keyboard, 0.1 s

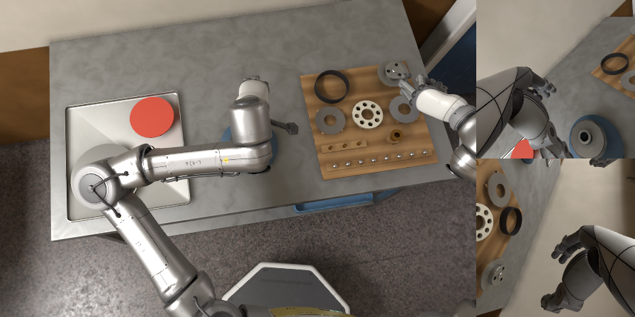R 467 900 481, 19 49 85, -97 -4 24, 65, tips 12 10 134, 26 92 136, 7 91 135, -11 43 71. L 35 864 387, 0 100 0, -7 0 -100, 104, tips 9 10 133, 25 -112 135, 6 -113 135, -11 -113 131. Base. Camera 1138, -1 95 30, 100 2 0

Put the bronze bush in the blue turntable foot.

R> d2 f24 s8 k8 e4 j5
